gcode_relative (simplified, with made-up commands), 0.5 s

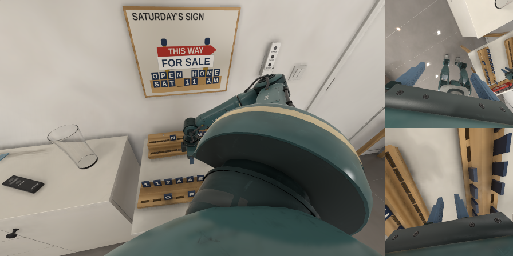R 298 -418 101, 0 0 -100, -65 76 0, 27. L 383 163 541, 0 0 -100, 0 -100 0, 110. Base. Head -58 40. Camera 74 -72 649, 41 -65 -64, -85 -53 0

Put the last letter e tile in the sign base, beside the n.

T1 G91 G1 X-69.1 Y31.0 Z-11.7 A-0.4 B0.2 C-0.9 S26.9
